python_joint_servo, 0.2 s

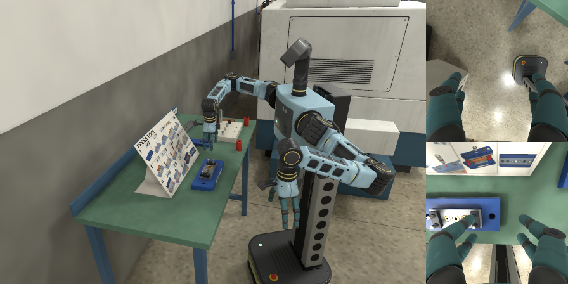R joints 97 55 -101 115 -89 83 -5, 429 -190 987, 1 1 -100, -41 -91 -2, 71, tips 19 -43 131, 19 43 131, -19 44 131, -19 -43 131. L joints 119 110 -98 119 -89 112 -80, 299 482 1080, 0 0 -100, 0 -100 0, 112, tips 19 66 131, 19 -66 131, -19 -66 131, -19 66 131. Torso joints 734. Base. Camera 635 1180 1738, -14 -87 -47, -98 17 -3
right.servo_j([1.693, 0.951, -1.756, 2.014, -1.546, 1.445, -0.088])
right.gripper.move(0.071)
right.move_thumb(0.019, -0.043, 0.131)
right.move_index(0.019, 0.043, 0.131)
right.move_middle(-0.019, 0.044, 0.131)
right.move_ring(-0.019, -0.043, 0.131)
left.servo_j([2.084, 1.913, -1.709, 2.078, -1.548, 1.955, -1.389])
left.gripper.move(0.112)
left.move_thumb(0.019, 0.066, 0.131)
left.move_index(0.019, -0.066, 0.131)
left.move_middle(-0.019, -0.066, 0.131)
left.move_ring(-0.019, 0.066, 0.131)
torso.move(0.734)
base.move(0.000, 0.000, 0.000)

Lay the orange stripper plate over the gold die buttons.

right.servo_j([1.714, 1.199, -1.755, 2.108, -1.548, 1.496, -0.240])
right.move_thumb(0.019, -0.044, 0.131)
right.move_index(0.019, 0.044, 0.131)
right.move_ring(-0.019, -0.044, 0.131)
left.servo_j([2.083, 1.912, -1.709, 2.079, -1.549, 1.955, -1.388])
